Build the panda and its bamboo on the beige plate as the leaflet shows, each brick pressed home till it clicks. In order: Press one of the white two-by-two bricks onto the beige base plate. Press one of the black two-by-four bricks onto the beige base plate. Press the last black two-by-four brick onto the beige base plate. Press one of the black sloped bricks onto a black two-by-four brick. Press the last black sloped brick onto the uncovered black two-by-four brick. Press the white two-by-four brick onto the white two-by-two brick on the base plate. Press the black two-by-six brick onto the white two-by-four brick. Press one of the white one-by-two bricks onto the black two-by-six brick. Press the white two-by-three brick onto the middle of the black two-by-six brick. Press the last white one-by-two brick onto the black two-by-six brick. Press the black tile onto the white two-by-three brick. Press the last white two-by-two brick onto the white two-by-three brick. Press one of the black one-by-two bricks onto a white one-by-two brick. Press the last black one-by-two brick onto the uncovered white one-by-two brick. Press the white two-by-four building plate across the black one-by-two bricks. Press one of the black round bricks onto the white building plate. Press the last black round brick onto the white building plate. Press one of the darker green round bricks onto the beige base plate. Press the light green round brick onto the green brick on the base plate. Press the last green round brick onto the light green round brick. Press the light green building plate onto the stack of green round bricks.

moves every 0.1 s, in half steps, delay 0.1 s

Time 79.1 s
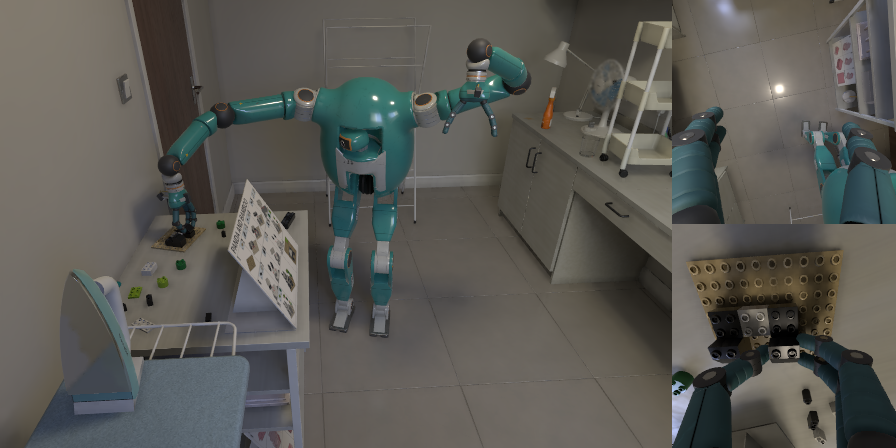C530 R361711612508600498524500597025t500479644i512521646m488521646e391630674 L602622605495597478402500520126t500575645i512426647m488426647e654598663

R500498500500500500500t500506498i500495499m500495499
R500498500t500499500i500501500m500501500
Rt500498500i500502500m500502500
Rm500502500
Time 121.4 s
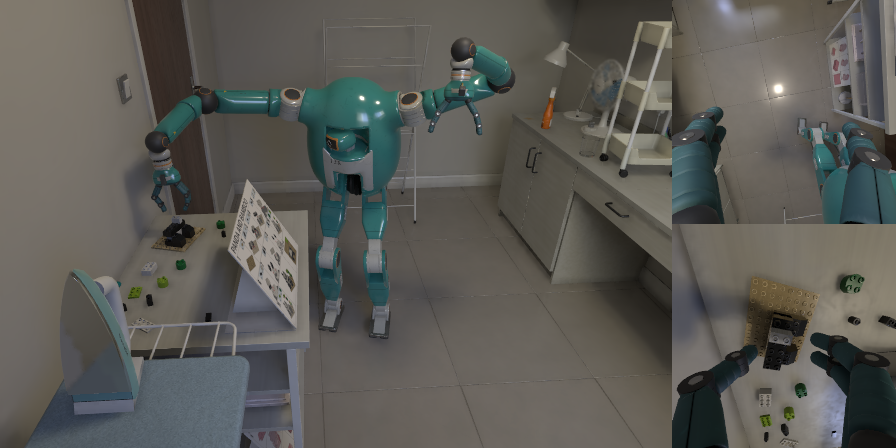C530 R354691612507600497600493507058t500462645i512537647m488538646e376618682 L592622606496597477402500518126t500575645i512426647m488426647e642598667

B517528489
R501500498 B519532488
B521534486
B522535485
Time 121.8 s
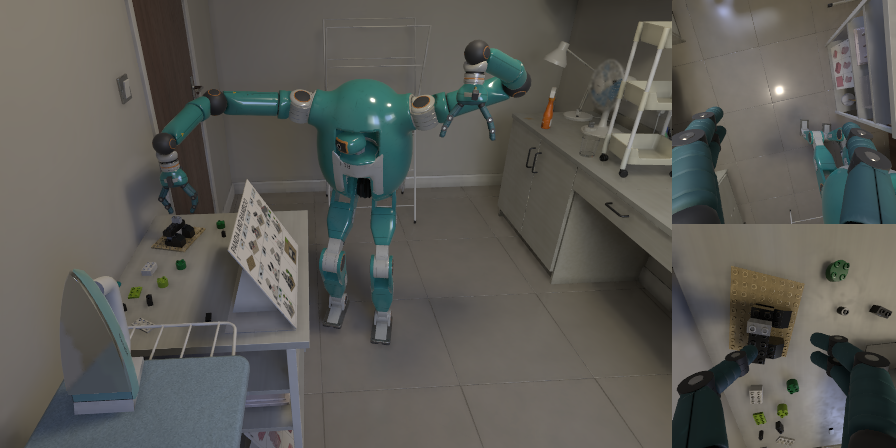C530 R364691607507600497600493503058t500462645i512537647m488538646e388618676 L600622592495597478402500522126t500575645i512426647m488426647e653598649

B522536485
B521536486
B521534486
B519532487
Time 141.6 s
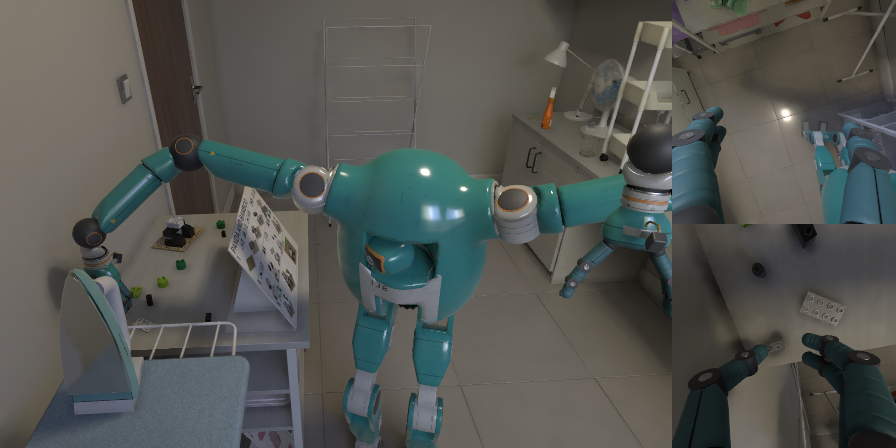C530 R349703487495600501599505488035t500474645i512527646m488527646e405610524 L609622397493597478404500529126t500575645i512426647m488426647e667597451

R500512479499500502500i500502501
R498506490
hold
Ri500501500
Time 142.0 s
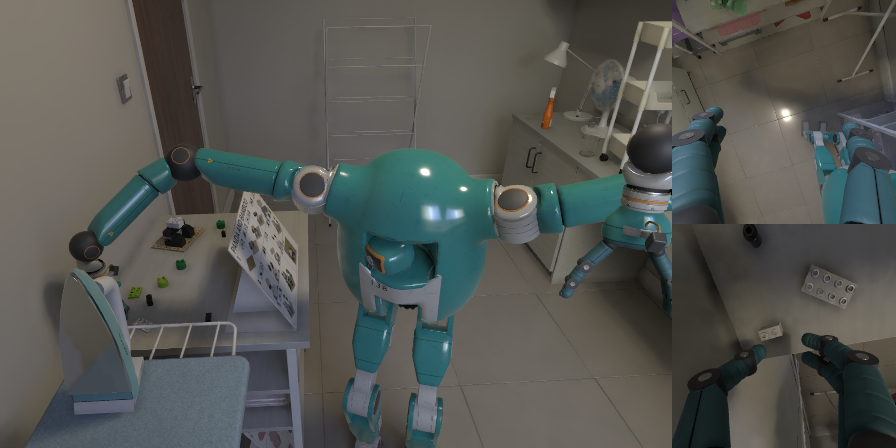C530 R348707481493600501599507489039t500471645i512527647m488527647e404614520 L609622397493597478404500529126t500575645i512426647m488426647e667597451

hold
hold
R483516502
R469536504499498502500
R474548502
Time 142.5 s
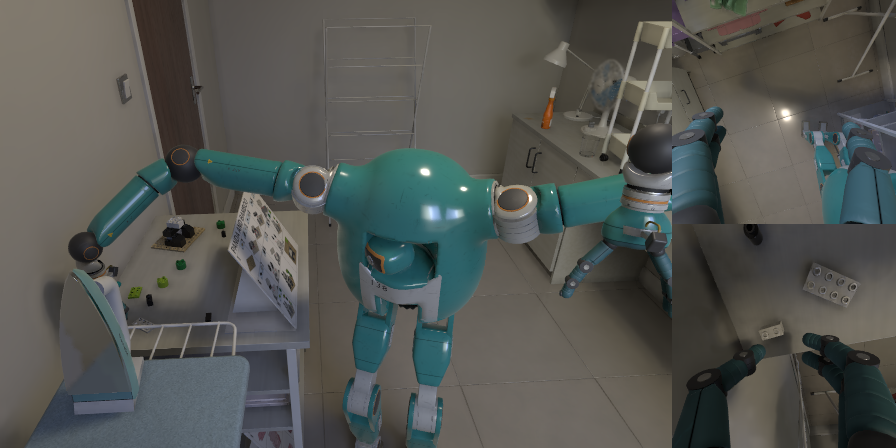C530 R347708481493600501599507489040t500471645i512528647m488528647e404615519 L610622397493597478404500529126t500575645i512426647m488426647e667597451

R487546502
R497530501
hold
hold
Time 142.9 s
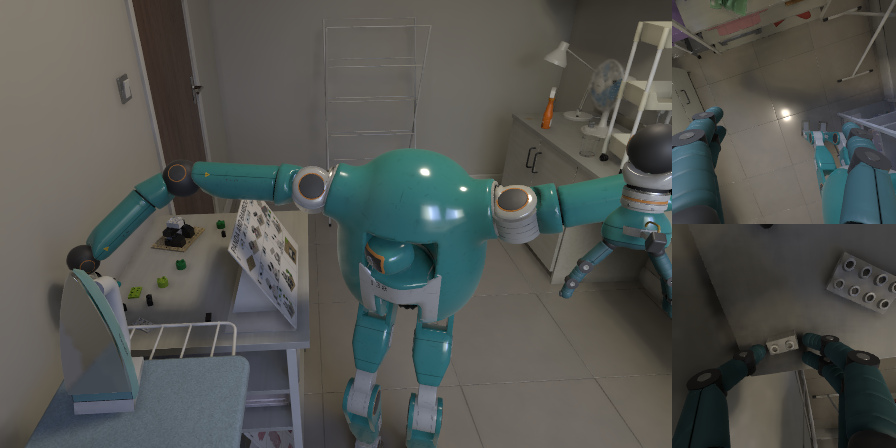C530 R343717481493600501599507490040t500471646i512528647m488528647e402622515 L609622397493597478404500529126t500575645i512426647m488426647e667597451

hold
Rt500508500i500491500m500491500
Rt500512500i500488500m500487500
Rt500512500i500488500m500487500
Rt500501499i500499499m500499499
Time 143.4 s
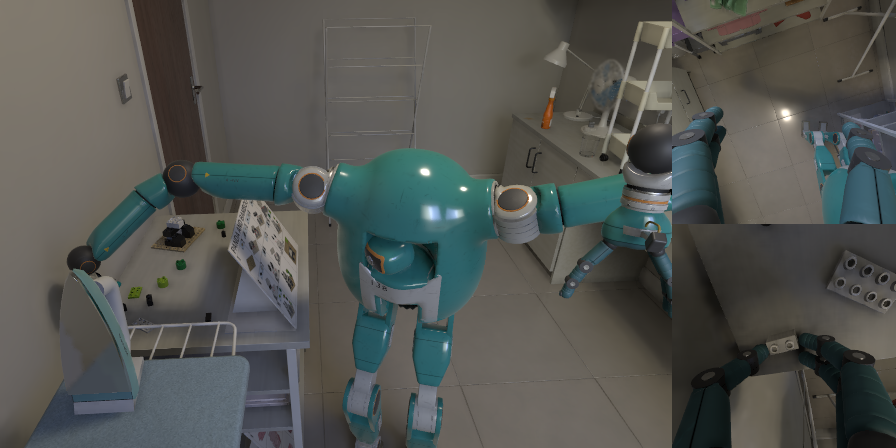C530 R343717481492600500599508490026t500478646i512522647m488519647e402622515 L609622397493597478404500529126t500575645i512426647m488426647e667597451

Rt500506497i500494497m500498498
R500502500t500513494i500488495m500494496
Rt500516494i500486495m500491496
Ri500485495
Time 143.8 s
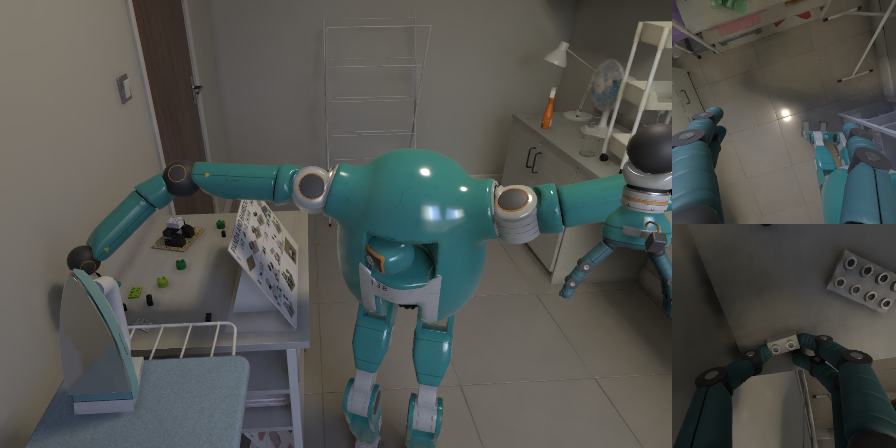C530 R343717481493600501599507490022t500480645i512522647m488515645e402622515 L609622397493597478404500529126t500575645i512426647m488426647e667597451

R503484504i500482494m500495498
R505458507i500481494
R513430518m500498500
R523410533500502500500
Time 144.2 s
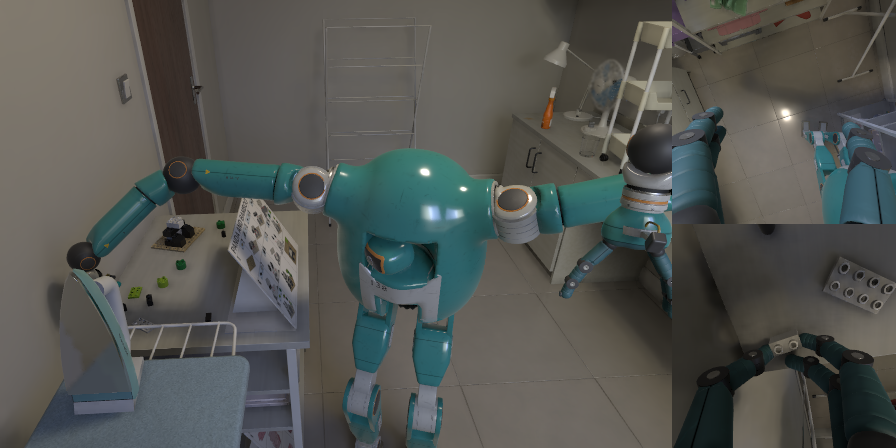C530 R343713482493600501599508490017t500482644i512523647m488508642e403619517 L609622397493597478404500529126t500575645i512426647m488426647e667597451

R531400544501504498500
R533400545
R530414541501502498500
R523434530e527460544
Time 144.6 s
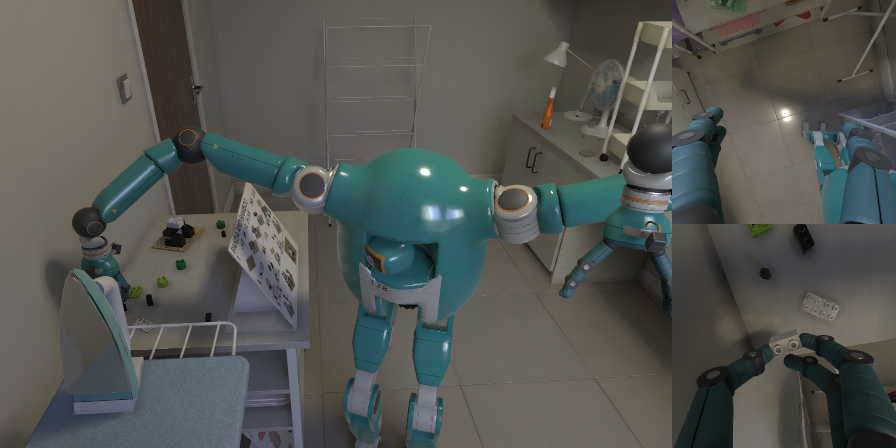C530 R351690491492600501599508488016t500482644i512523647m488507642e410600532 L609622397493597478404500529126t500575645i512426647m488426647e667597451

R513460518
R505484507
hold
hold
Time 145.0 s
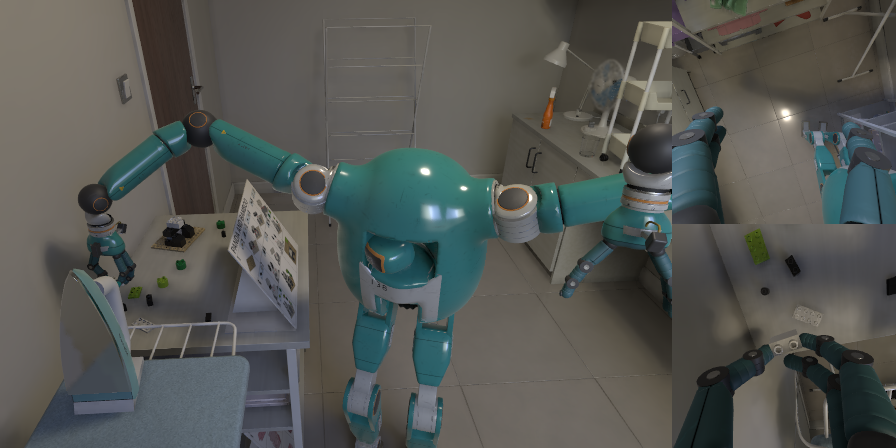C530 R353683495493600501599507487016t500482644i512523647m488507642e412597535 L609622397493597478404500529126t500575645i512426647m488426647e667597451

R500500500
B497499496
Ri500480493m500499500 B489496484
B478493467
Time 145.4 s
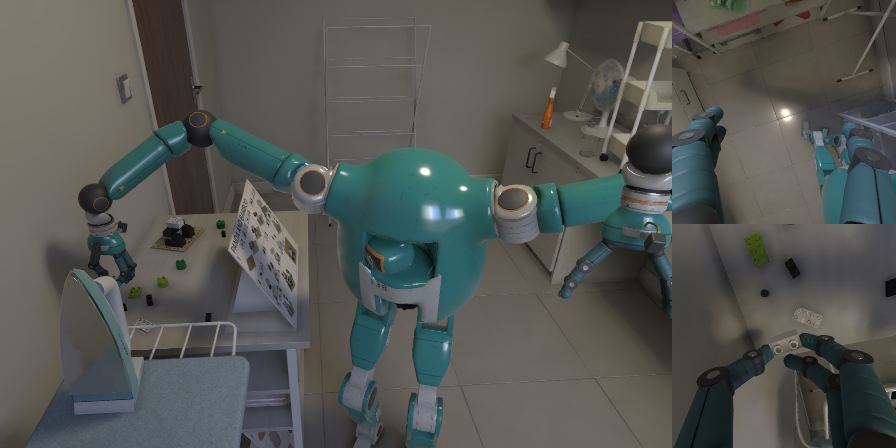C530 R353683499493600502599507486016t500482644i512523647m488507642e413597540 L607622397493597479405500531126t500575645i512426647m488426647e666597450

B467490451
B459488440
B455487434
B455487434
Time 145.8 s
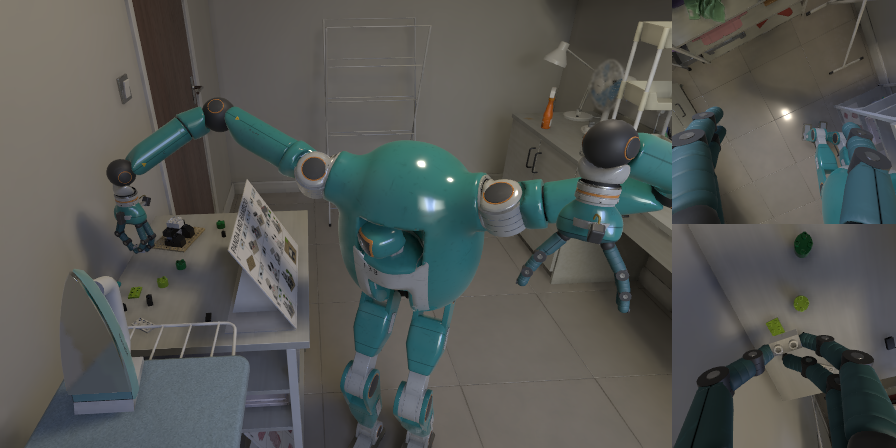C530 R354683550494600502595507469016t500482644i512523647m488506642e420597578 L588622406490597480412500547126t500575645i512426647m488426647e655597448

B459488439
B466490449
B476493464
B488496481
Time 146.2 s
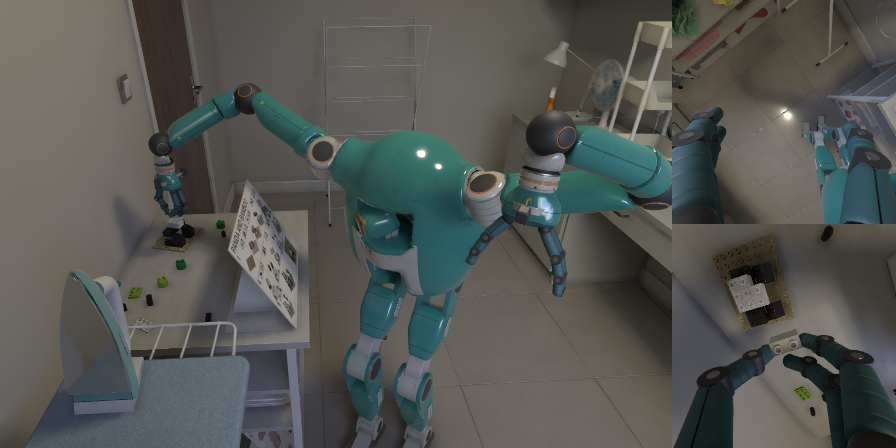C530 R363683592494600503589507456016t500482644i512523647m488506642e430597608 L573621416487597481419500559126t500575645i512426647m488426647e646597447

hold
hold
hold
hold
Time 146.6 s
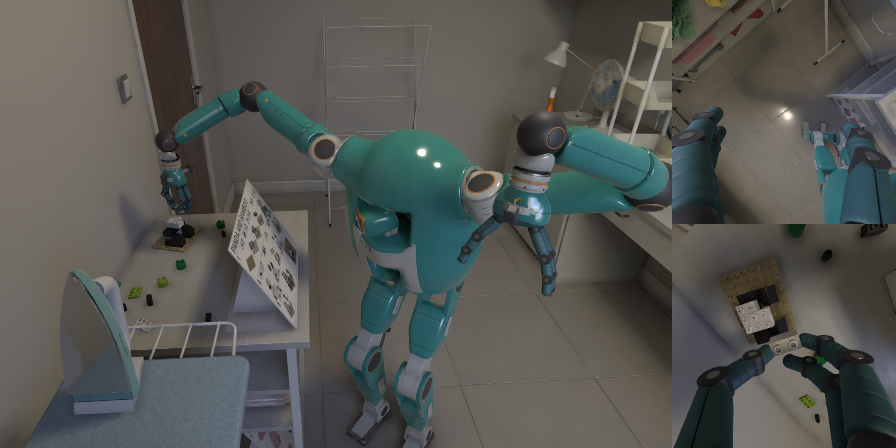C530 R364683596494600503589507454016t500482644i512523647m488506642e433597615 L571622416486597482420500561126t500575645i512426647m488426647e643597447

hold
hold
hold
hold
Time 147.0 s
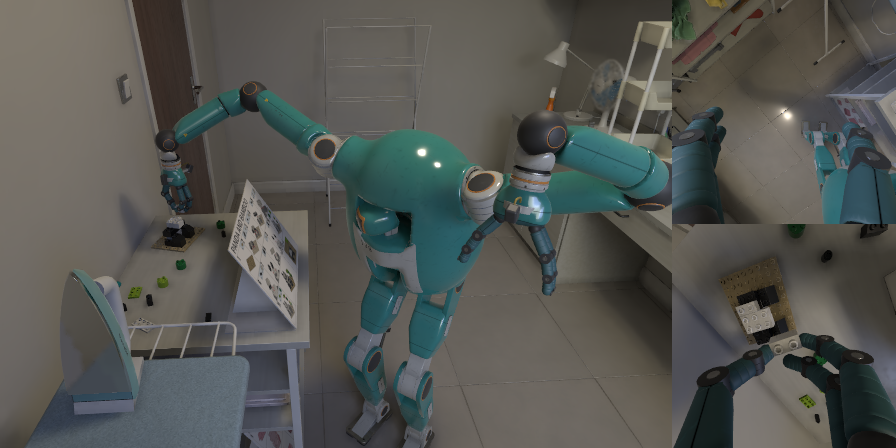C530 R364683597494600503589507454016t500482644i512523647m488506642e433597614 L571622417486597482420500561126t500575645i512426647m488426647e643597447

hold
hold
hold
Rt500512496i500479493
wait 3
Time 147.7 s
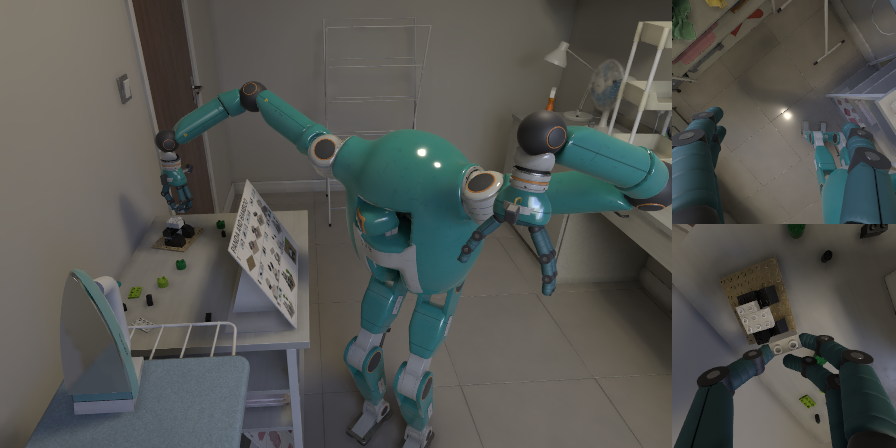C530 R364683597494600503589507454016t500482644i512523647m488506642e433597614 L571622417486597482420500561126t500575645i512426647m488426647e643597447

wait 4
R482510502
R463522503
R449534505
R445536507
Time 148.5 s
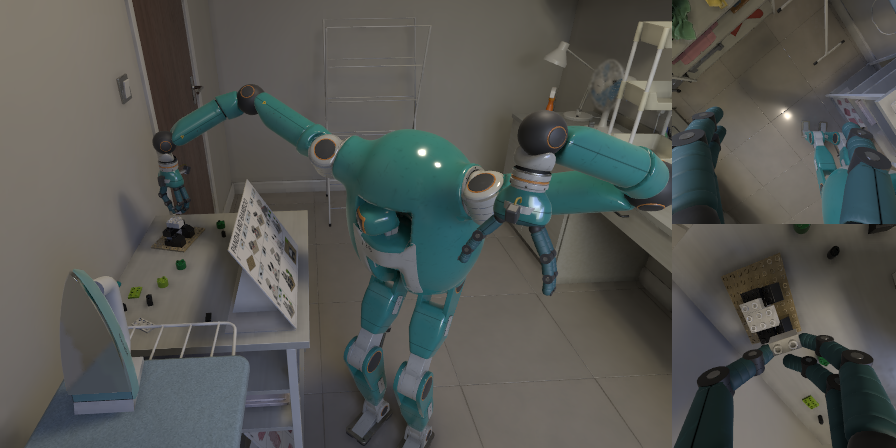C530 R360685597494600503589507454016t500481645i512523647m488506642e430600612 L571622417486597482420500561126t500575645i512426647m488426647e643597447

R455532504
R473526502
R488516502
R494508501
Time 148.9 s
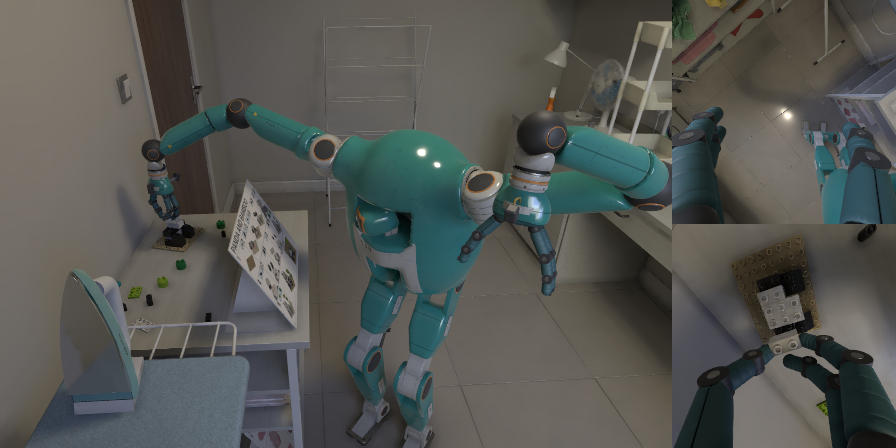C530 R351692598494600503589506454016t500481645i512523647m488506642e423609606 L571622417486597482420500561126t500575645i512426647m488426647e643597447

hold
hold
hold
hold
hold
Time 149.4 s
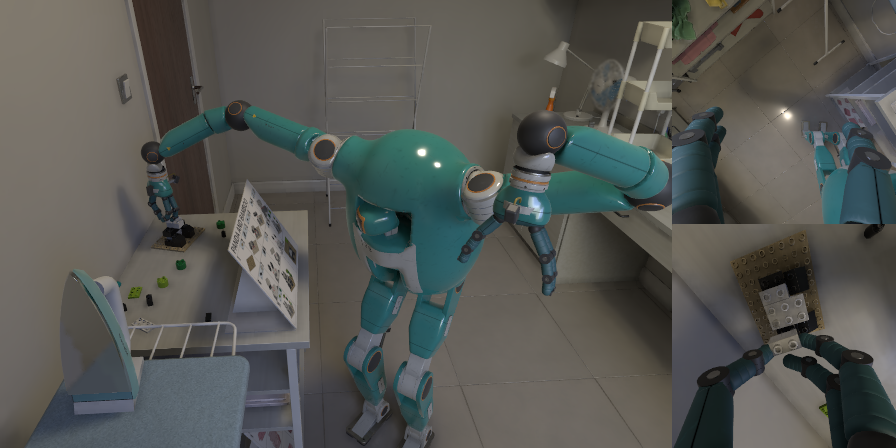C530 R350693598494600504589507454016t500481645i512523647m488506642e423610606 L571622417486597482420500561126t500575645i512426647m488426647e643597447

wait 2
R500512502499504494500
R500524502497508490500
R500526502
R500520502500502498500
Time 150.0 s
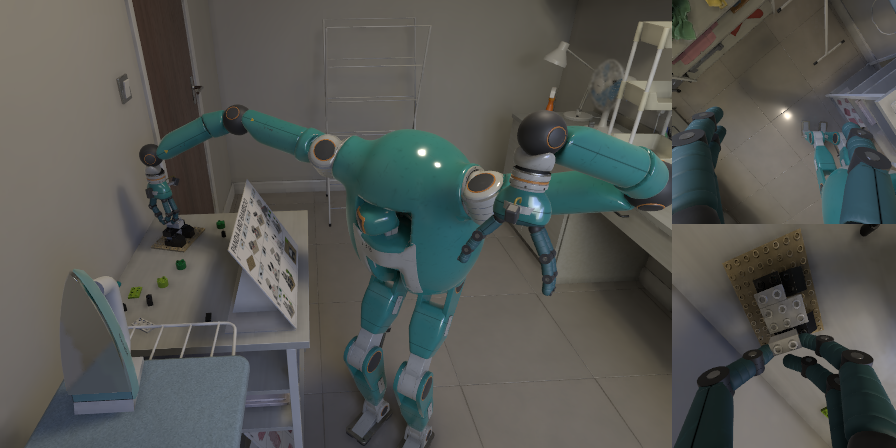C530 R350696599499600502587502451016t500481645i512523647m488506642e421612604 L571622417486597482420500561126t500575645i512426647m488426647e643597447

R502516502
R500514500
R500512500t500512496i500478492
R500512500
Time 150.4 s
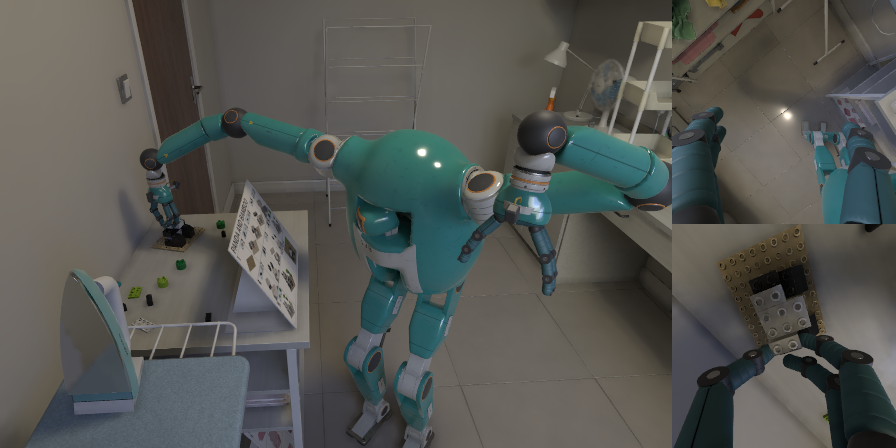C530 R350700599499600503587502451016t500481645i512523647m488506642e420614603 L571622417486597482420500561126t500575645i512426647m488426647e643597447

R500512500
R500514500
R500516500
R500516500
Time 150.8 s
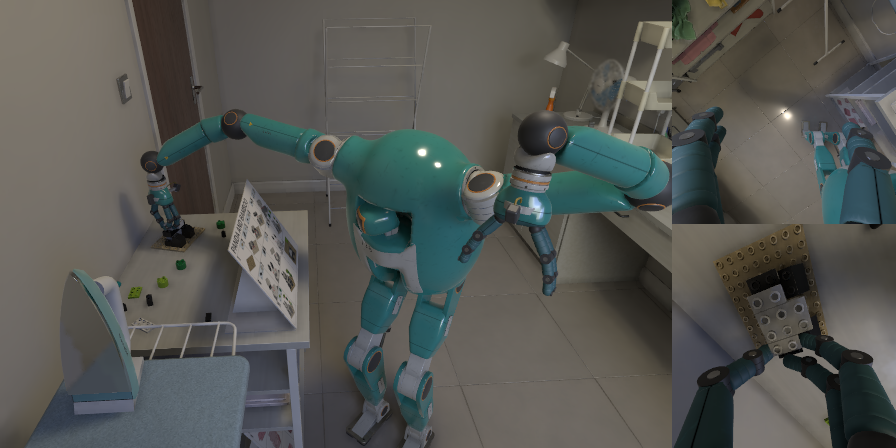C530 R350701599499600503587503451016t500481645i512523647m488506642e420616603 L571622417486597482420500561126t500575645i512426647m488426647e643597447

hold
hold
R500510500
R500508500
R500508500
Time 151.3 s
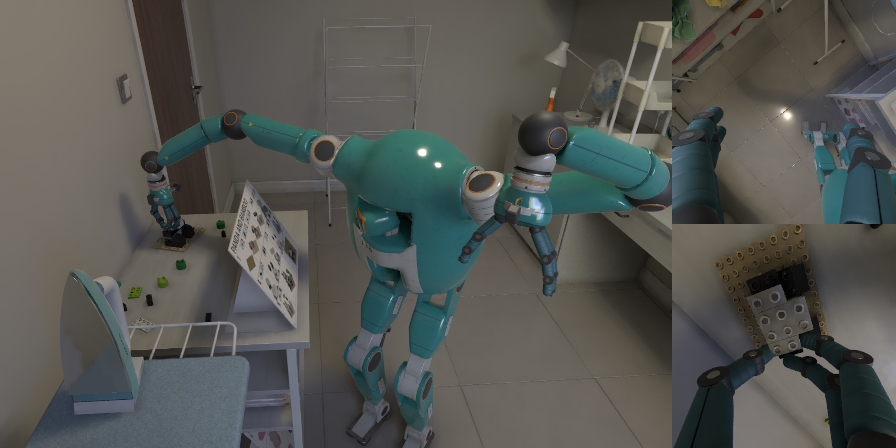C530 R350702599499600503587503451016t500481645i512523646m488506642e420616602 L571622417486597482420500561126t500575645i512426647m488426647e643597447

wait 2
R500504500t500506498i500489497
R500500500t500501500i500499500
Rt500499500i500501500m500502500
Rt500497500i500502500m500503500
R500498500t500496500i500503500m500505501
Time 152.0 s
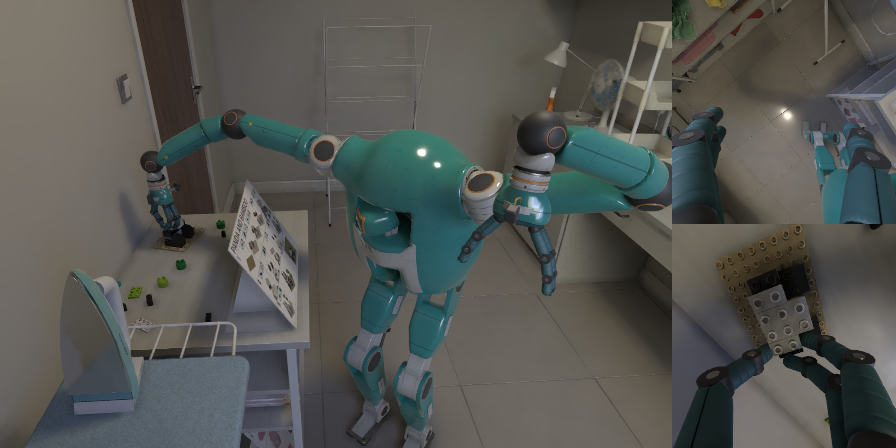C530 R350701599499600503587502451020t500479645i512525647m488507642e420615603 L571622417486597482420500561126t500575645i512426647m488426647e643597447

R500492500t500494500i500505500m500512502
R500476500i500504500m500514503
R500464500i500500499m500513503
R500472500i500498499m500509502
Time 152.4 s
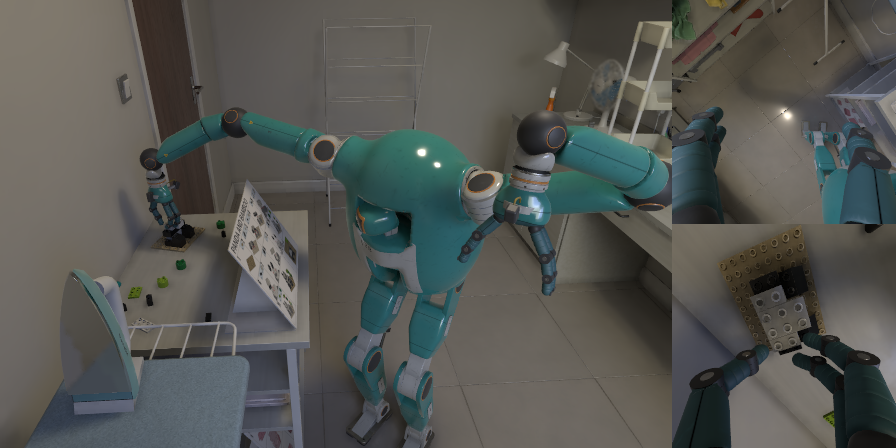C530 R350698599499600503587502451033t500474645i512529647m488519645e420614603 L571622417486597482420500561126t500575645i512426647m488426647e643597447

Ri500498500
Rt500499501m500503501
hold
Ri500499500
hold
Rt500498501i500502501m500503501
Rt500486503i500513503m500514503
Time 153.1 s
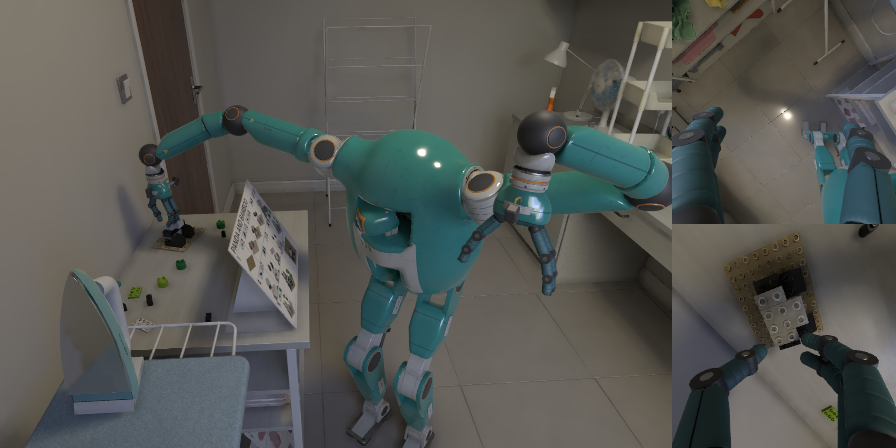C530 R350696599499600503587502451037t500473646i512527647m488526647e421613604 L571622417486597482420500561126t500575645i512426647m488426647e643597447

Rt500470504i500528504m500528504
Rt500459500i500540500m500540500
Rt500469497i500531497
Rt500482496i500521496m500521496
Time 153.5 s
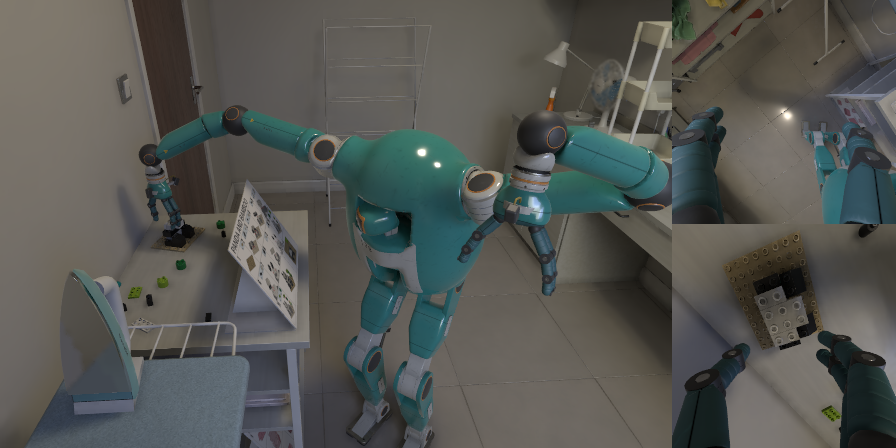C530 R350696599499600503587502451091t500444650i512553651m488553651e421613604 L571622417486597482420500561126t500575645i512426647m488426647e643597447

Rt500490496i500510497m500510497
Rt500494498
Rt500497499
R508502487500496500500t500509500i500492500m500493500
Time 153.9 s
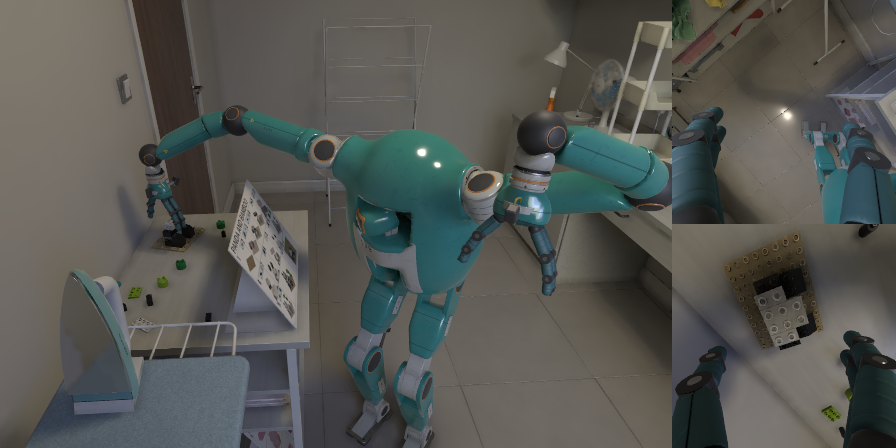C530 R350696599499600503587502451126t500425646i512573647m488573647e421613604 L571622417486597482420500561126t500575645i512426647m488426647e643597447

R523506465500488500500t500513500i500488500m500489500
R539510439500476500500t500511500i500489500m500489500
R549514418500462500500t500509499i500490499m500490499
R557518405500452500500t500507500i500489500m500490500
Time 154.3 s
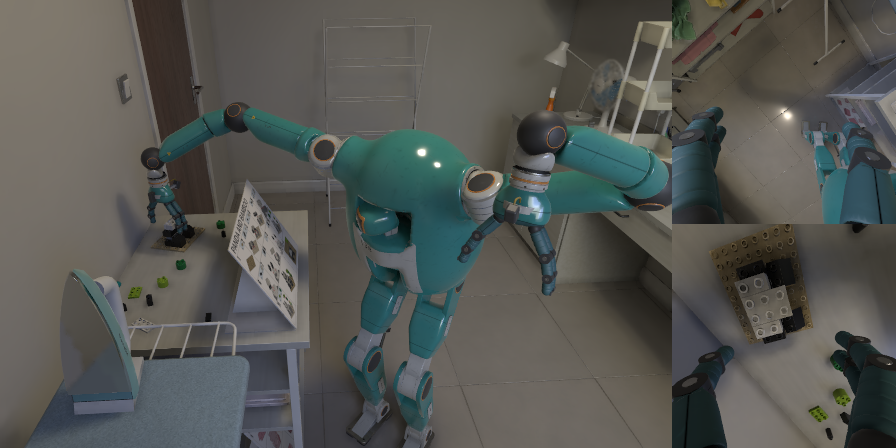C530 R355697592499600503591502459110t500436646i512562647m488563647e422610605 L571622417486597482420500561126t500575645i512426647m488426647e643597447

R562518401500444498500t500506500i500489500m500489500
R562518401500438498500t500506500i500488500m500489500
R562518401500434500500t500507500i500489497m500489498
R562518401498432500500t500508500i500488492m500489493
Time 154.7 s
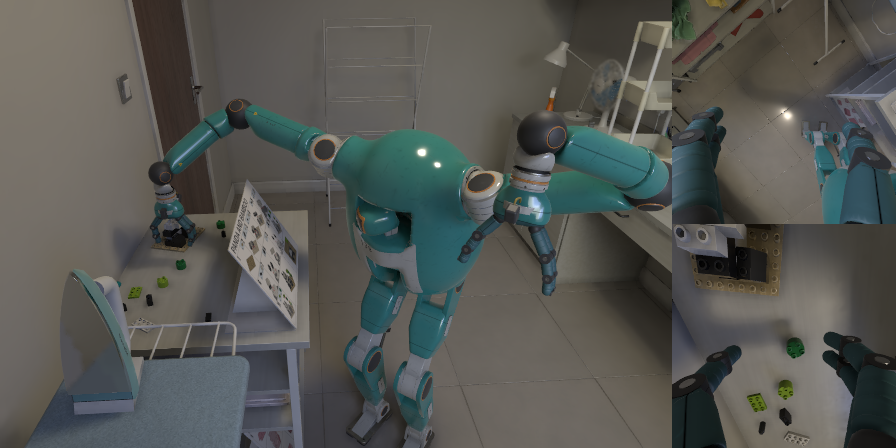C530 R367701571498600503600502499089t500444646i512549647m488550647e423608605 L571622417486597482420500561126t500575645i512426647m488426647e643597447

R560518401498428498500t500508500i500487485m500488487
R560518401500428498500t500508497i500489487m500488486
R562518401500428498500t500509493i500497493m500490490e479524463
R562518401498428498500t500509490i500497497m500497496e478524457
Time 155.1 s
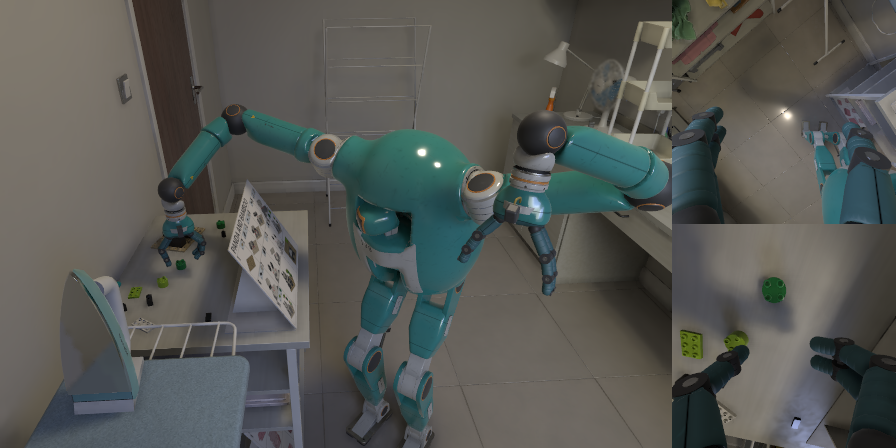C530 R382706546498600502583501555059t500455644i512531632m488532633e419614599 L571622417486597482420500561126t500575645i512426647m488426647e643597447

R560518401498430498500t500513487i500497499m500498499
R559518403500434498500t500510491i500501500
R562520401500438498500t500504500i500499499m500496499
R559518403498444500500t500494504i500498500m500499500
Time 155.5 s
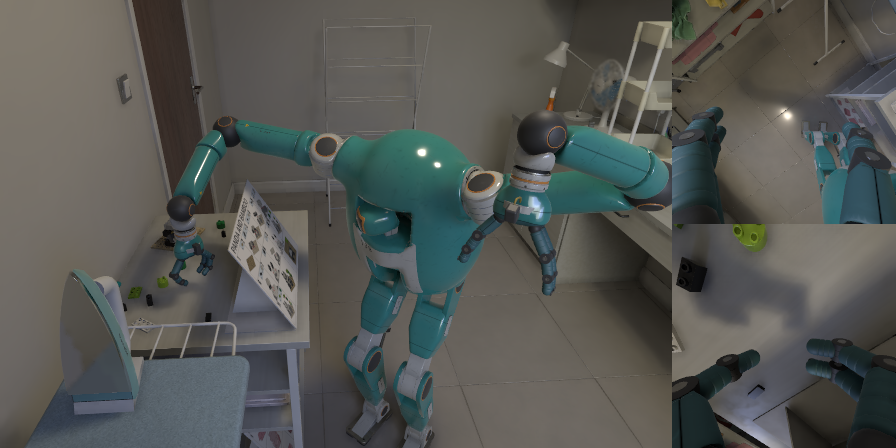C530 R395710525499600501545500589043t500469631i512530631m488529631e413621587 L571622417486597482420500561126t500575645i512426647m488426647e643597447

R559516405498452500500t500499499
R551514420500464500500t500502495
R536512440500476500500t500505495e495518447
R521508462498486498500t500502499i500498499m500498499
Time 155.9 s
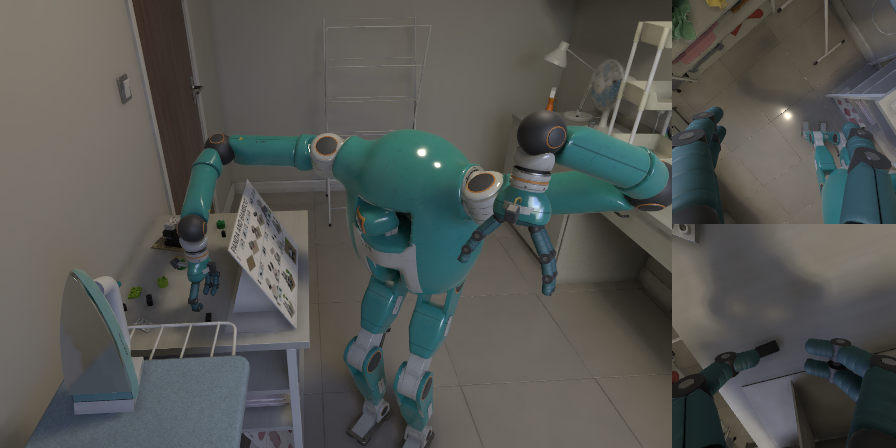C530 R406713506500600500514500599043t500468630i512528631m488528631e411628573 L571622417486597482420500561126t500575645i512426647m488426647e643597447

R511504481t500506497i500495498m500495498
R505504495500498500500t500501500i500501500m500501500
Rm500502501
Ri500503501
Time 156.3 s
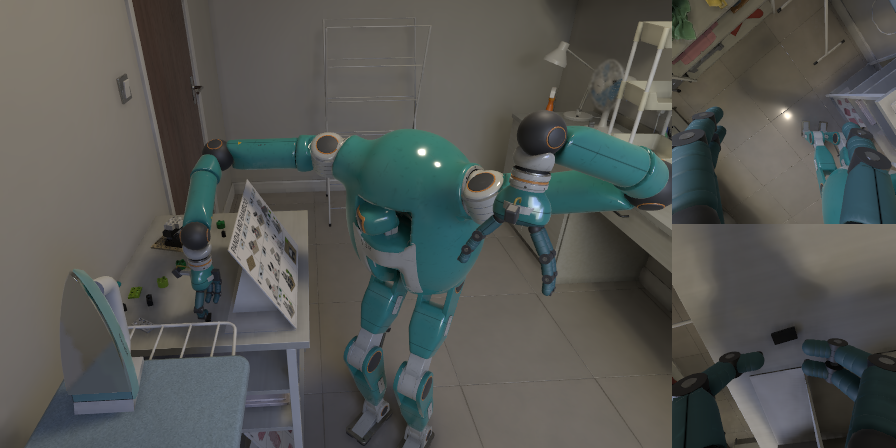C530 R408714502500600500510500600036t500472628i512525630m488525630e411629571 L571622417486597482420500561126t500575645i512426647m488426647e643597447

hold
hold
R500518502
R499538504
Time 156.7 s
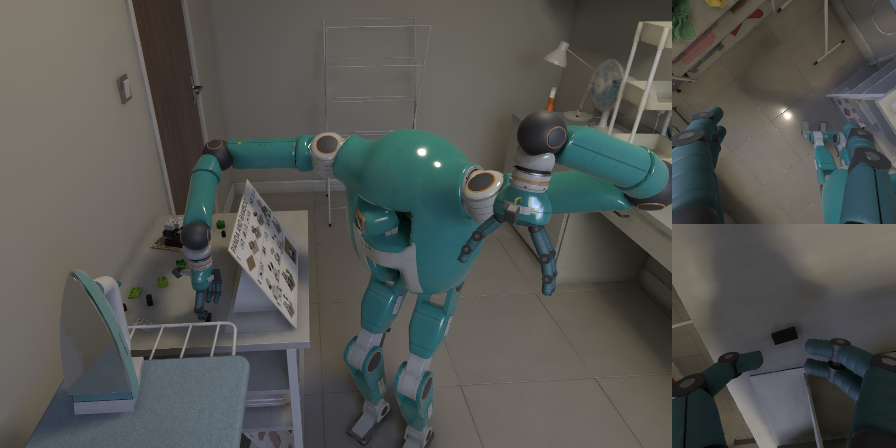C530 R408714502500600500510500600040t500471630i512528631m488528631e411629571 L571622417486597482420500561126t500575645i512426647m488426647e643597447

R499542504
R498534502
R498522500
R500510500
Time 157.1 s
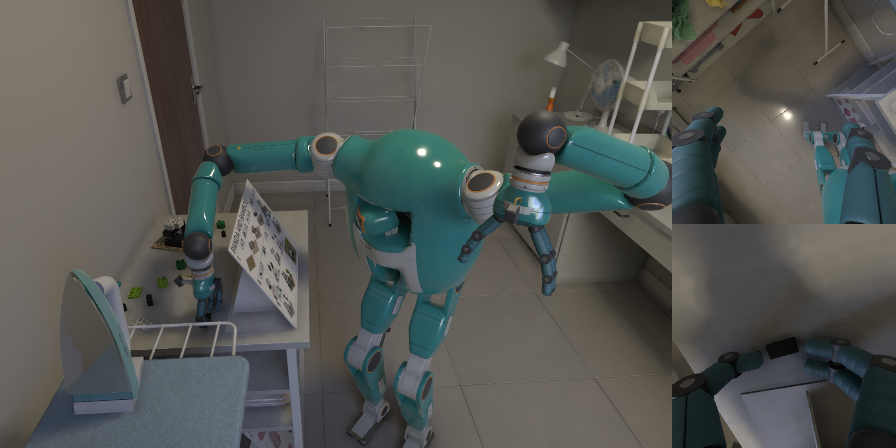C530 R408723503500600500510500600040t500471630i512528631m488528631e411633570 L571622417486597482420500561126t500575645i512426647m488426647e643597447

R500504500
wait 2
Rt500506500i500496500m500496500
Rt500514500i500488500m500488500
hold
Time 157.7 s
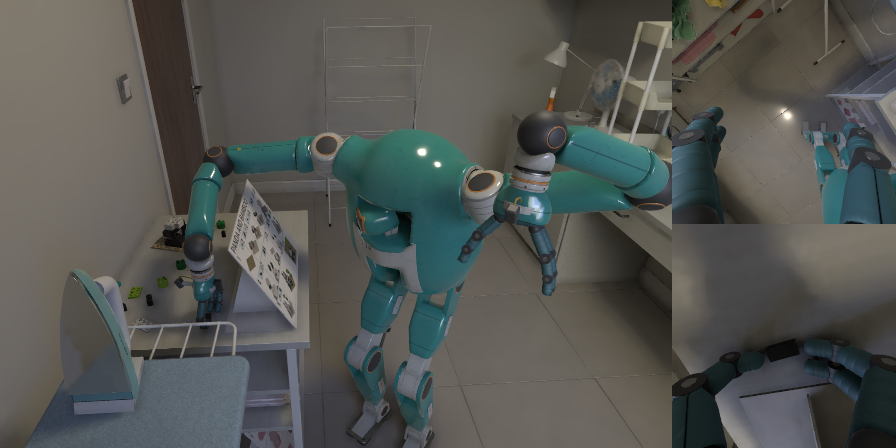C530 R408723503500600500510500600035t500474630i512526630m488526630e411633569 L571622417486597482420500561126t500575645i512426647m488426647e643597447

Ri500488500m500488500
Rt500496499i500499499m500502500
Rt500498497i500497497m500503499
Rt500501496i500496497m500502498
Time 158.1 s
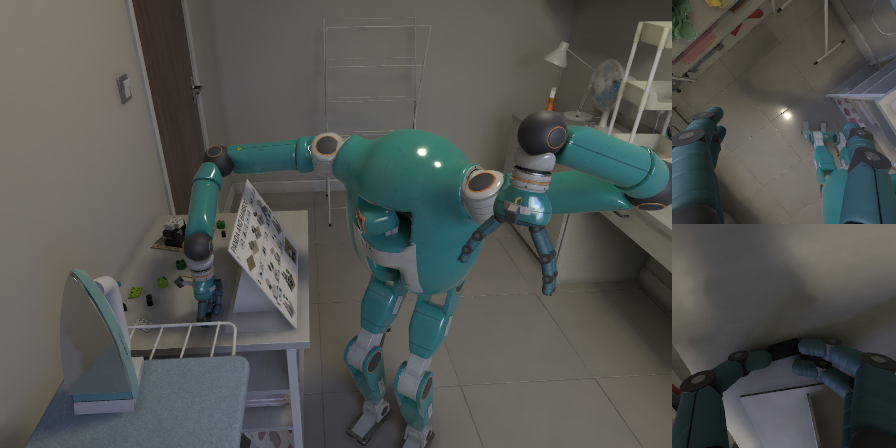C530 R408723503500600500510500600025t500477629i512521630m488518630e411633570 L571622417486597482420500561126t500575645i512426647m488426647e643597447

hold
R500496502t500506498i500495499m500496499
R494482511
R486466526500502500500t500505499i500494499
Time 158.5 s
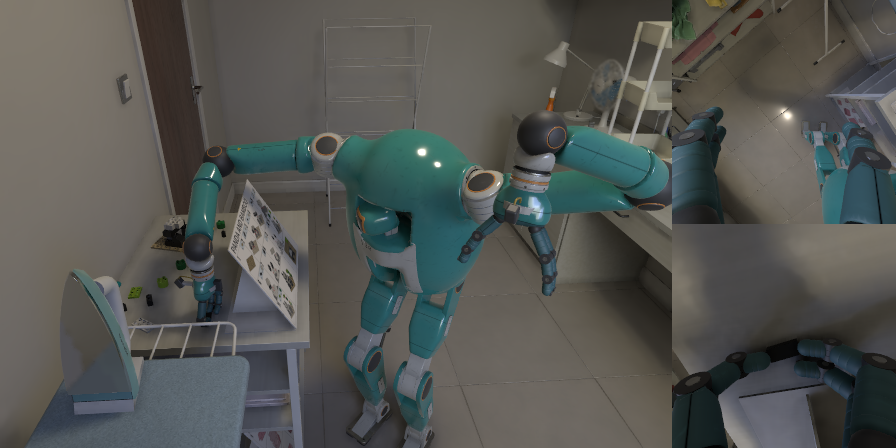C530 R408722504500600500510500600023t500479628i512522630m488516629e411632571 L571622417486597482420500561126t500575645i512426647m488426647e643597447

R472462555500504500500t500505499i500492498
R461466582500506500500m500499500
R455474597500508498500i500491497m500499500
R452476599500510498500
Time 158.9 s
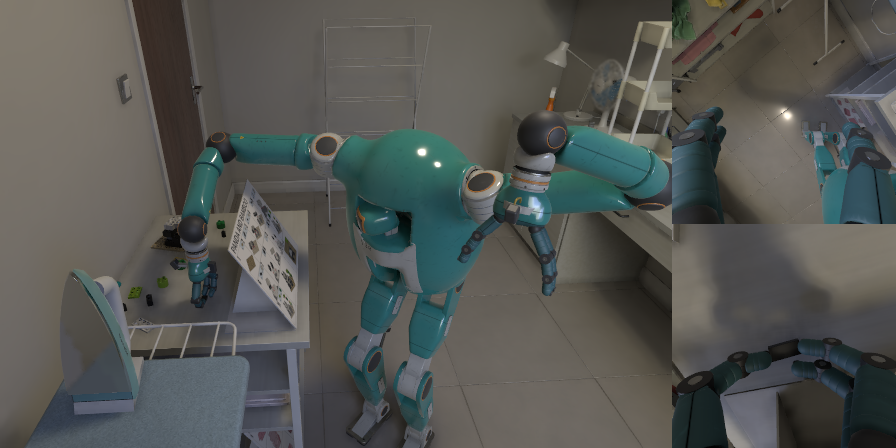C530 R400715519500600500514500599022t500479629i512521632m488514628e413624585 L571622417486597482420500561126t500575645i512426647m488426647e643597447

R452478599500512500500
R453478597500512500500
R452478599500512500500
R452478599500514500500
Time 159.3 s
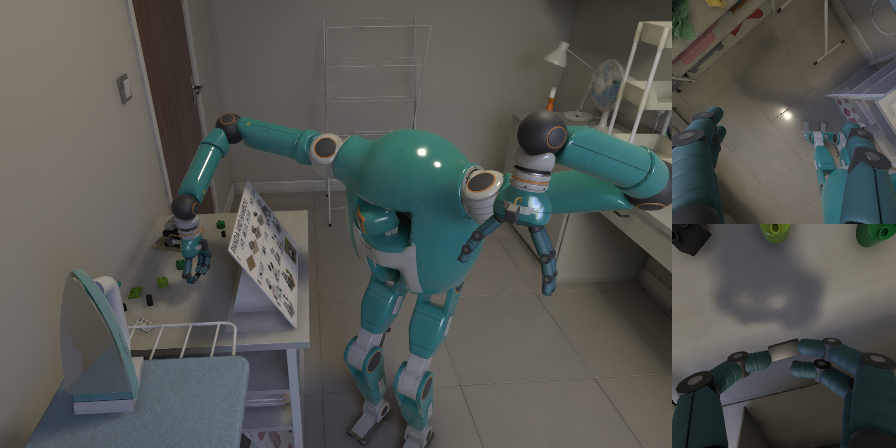C530 R390710541500600500523500597021t500479629i512521632m488514628e418614599 L571622417486597482420500561126t500575645i512426647m488426647e644597448

R452480599502514500500
R453480597502512498500
R453478597500512500500
R452478599500514500500
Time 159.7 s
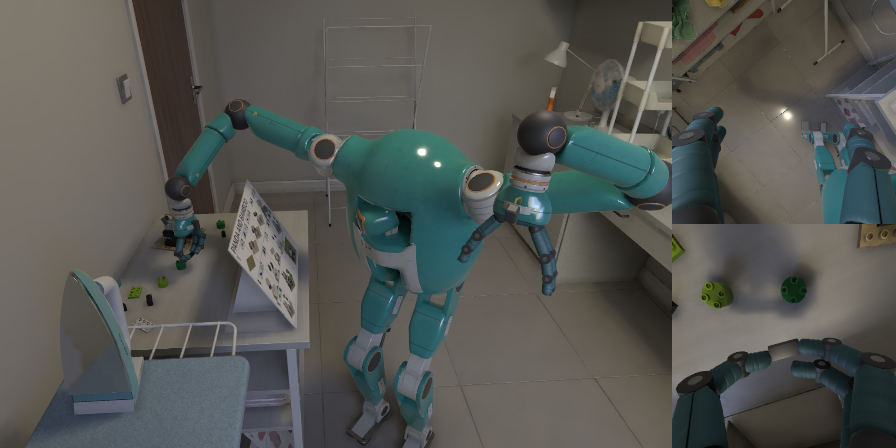C530 R380705562500600500532500595021t500479629i512521632m488514628e424607607 L571622417486597482420500561126t500575645i512426647m488426647e644597448

R452478599500514500500
R452478599500512500500
R451478596500512500500
R453480597502510500500t500506498i500491495m500499500
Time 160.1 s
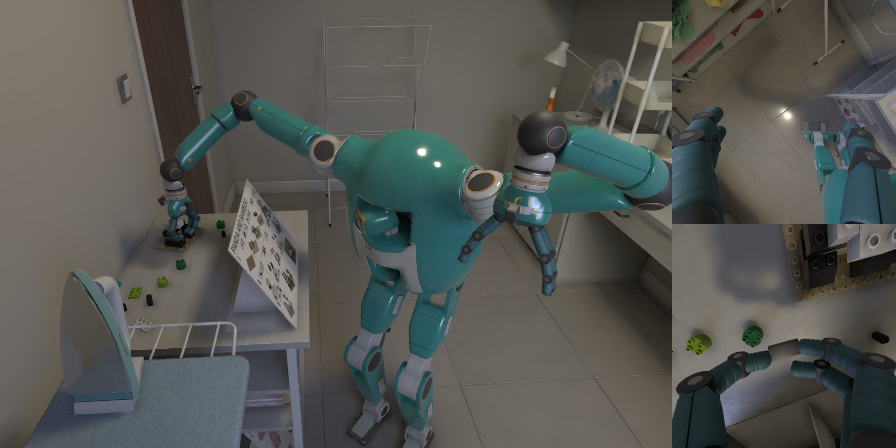C530 R370700583500600500541500591021t500479629i512521632m488514628e428603610 L571622417486597482420500561126t500575645i512426647m488426647e643597447

R455480595502508500500
R458484587500508500500
R469494564
R481502540
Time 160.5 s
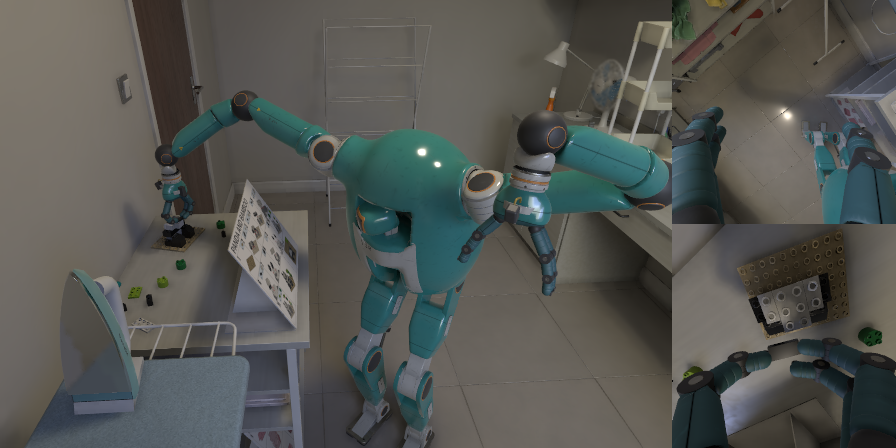C530 R362696601500600500546500589021t500479630i512521631m488513628e427604610 L571622417486597482420500561126t500575645i512426647m488426647e643597447

R489504521
R495502509
R499502504500502500500
hold
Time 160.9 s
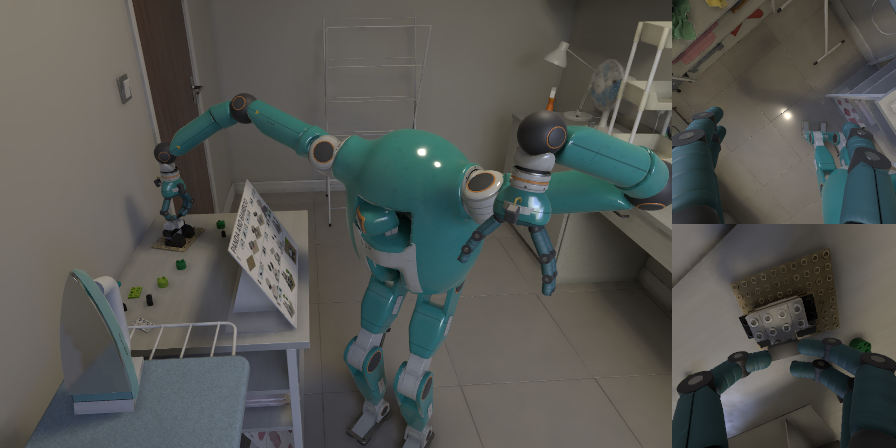C530 R360697604500600500546500589021t500479630i512521631m488513628e426605610 L571622417486597482420500561126t500575645i512426647m488426647e643597447

hold
hold
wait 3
R498506498510492503500
R498512498517486506500
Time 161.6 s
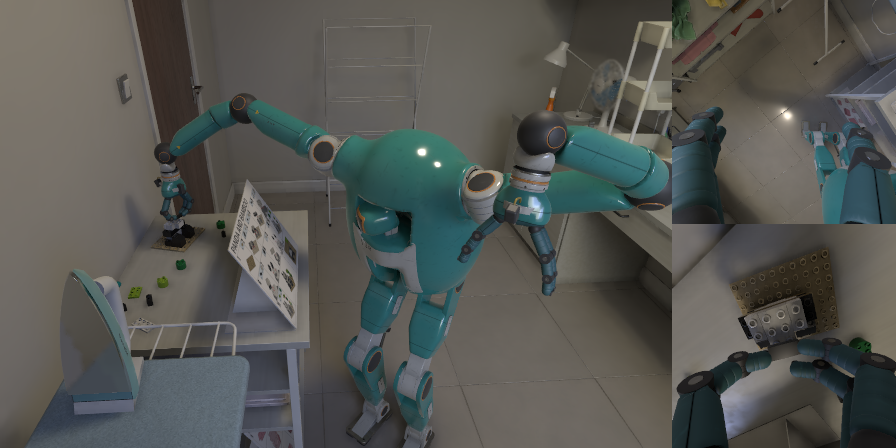C530 R360697605499600503545498590021t500479630i512521631m488513628e426605610 L571622417486597482420500561126t500575645i512426647m488426647e643597447

R501514496514490504500
R500510498
R500508500
R500508500
